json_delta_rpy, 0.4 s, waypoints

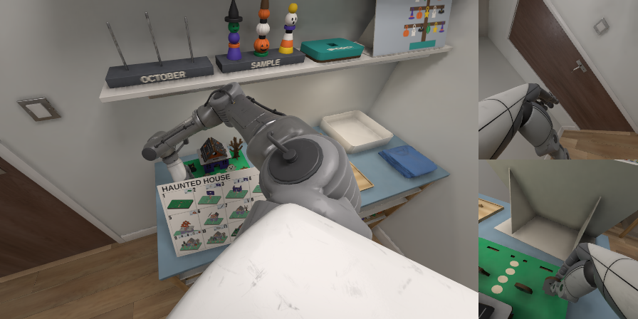R 544 -388 879, -4 -40 -91, -73 63 -25, 0, tips 17 43 134, 18 59 135, 7 49 68, -11 46 60. L 520 354 1042, 46 0 -89, -89 0 -46, 104, tips 9 10 133, 25 -112 135, 6 -113 135, -11 -113 131. Base. Head -58 47. Camera 97 -67 1571, 36 -58 -73, -85 -53 0

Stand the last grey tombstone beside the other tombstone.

{"right": {"position": {"x": -2.5, "y": 4.0, "z": -11.4}, "rotation": {"roll": 0.0, "pitch": 0.1, "yaw": -2.0}, "thumb": {"thumb_x": 3.3, "thumb_y": 29.3, "thumb_z": -14.6}, "index": {"index_x": 5.5, "index_y": -30.6, "index_z": -16.1}, "middle": {"middle_x": 0.0, "middle_y": -0.8, "middle_z": 0.5}, "ring": {"ring_x": 0.0, "ring_y": -0.2, "ring_z": 0.2}}, "left": {"position": {"x": 0.1, "y": -0.5, "z": 0.1}}, "base": {"forward": 0.2, "left": 0.1, "turn_left": 0.0}, "head": {"pan": 0.5, "tilt": 0.0}}
